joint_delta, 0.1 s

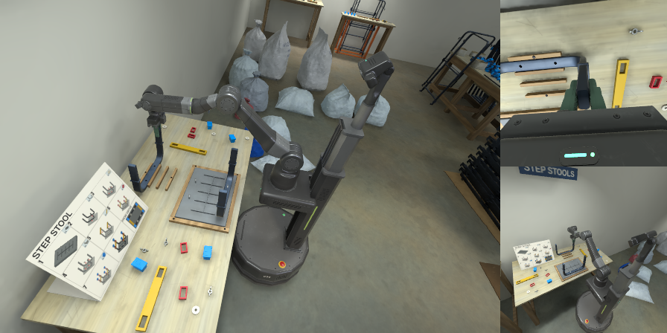R joints -4 60 35 -1 85 4, 765 -24 182, -1 -1 -100, -1 -100 1, 17. Torso joints 410. Base. Camera 282 1011 1047, -2 -73 -68, -98 -13 16

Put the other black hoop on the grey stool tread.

R499474487507536499483 B500500500
